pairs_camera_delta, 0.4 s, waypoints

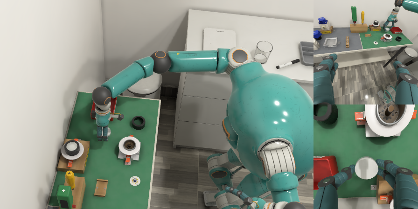R -220 114 1757, -5 62 78, -7 78 -62, 44, tips 0 -30 145, 12 31 147, -12 30 146. L 220 343 1365, -79 9 60, 33 -76 56, 126, tips 0 75 145, 12 -74 147, -12 -74 147. Base. Camera 2305, 6 -61 -79

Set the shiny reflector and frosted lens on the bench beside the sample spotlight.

R: position x=-2 y=+19 z=+24 rotation rx=+0.1 ry=-0.5 rz=+0.8 grip=-15 thumb thumb_x=+0 thumb_y=+6 thumb_z=-1 index index_x=+0 index_y=-5 index_z=-1 middle middle_x=+0 middle_y=-4 middle_z=-1 | L: position x=+0 y=-1 z=+0 rotation rx=-0.1 ry=+0.1 rz=-0.1 | base forward=+0 left=+0 turn_left=+0.0
